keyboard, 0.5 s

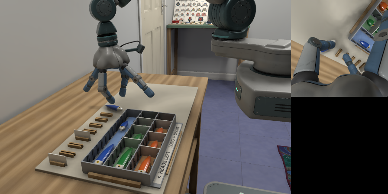R -102 295 710, 8 100 -4, -48 0 -88, 38, tips 0 -29 157, 123 0 139, 0 27 157, -124 0 139. Base. Camera 370, -1 39 92, 100 4 0

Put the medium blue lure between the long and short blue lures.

> a10 f7 w37 e4 l1 x5 thumb 0 2 1 index -2 0 2 middle 0 -1 0 ring 3 0 3
